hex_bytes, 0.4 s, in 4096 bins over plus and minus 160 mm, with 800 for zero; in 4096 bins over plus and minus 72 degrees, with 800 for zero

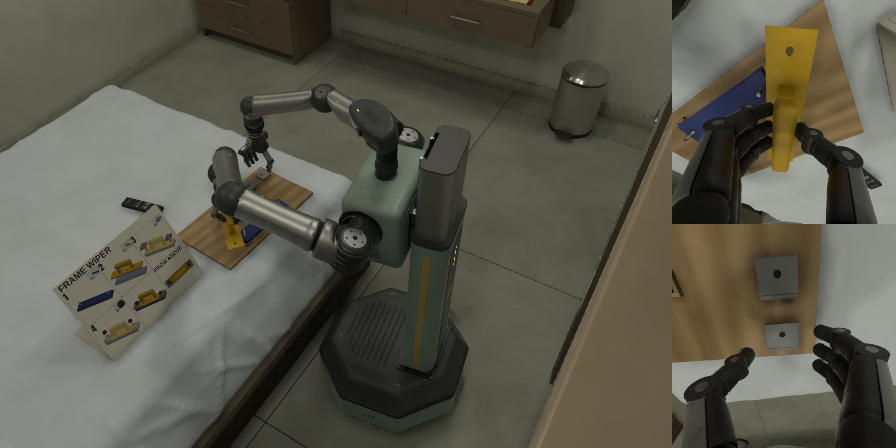R -354 1570 1865, -1 100 2, -81 -1 59, 68, tips 0 -44 145, 23 42 147, 0 42 147, -23 42 147. L -431 1523 1524, -4 99 12, -95 0 -31, 20, tips 0 19 144, 23 -19 146, 0 -18 147, -23 -19 147. Base. Camera 1648, -2 72 70, 100 3 0

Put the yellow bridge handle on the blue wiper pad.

8008008008008008007678008008008008008008008008008008008006D44F37D1880802B86F59800800800800800800800800800800800800800800800
